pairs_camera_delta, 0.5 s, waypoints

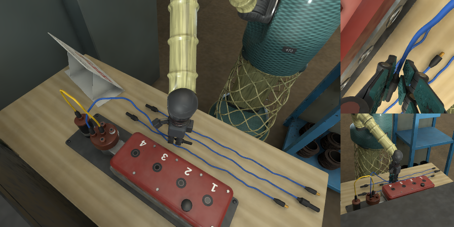R 19 94 703, -6 53 84, 19 -82 53, 15. Camera 1566, 1 -59 -81

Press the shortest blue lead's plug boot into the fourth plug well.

position x=-38 y=-45 z=-42 rotation rx=-6.9 ry=-29.3 rz=-13.0 grip=-6
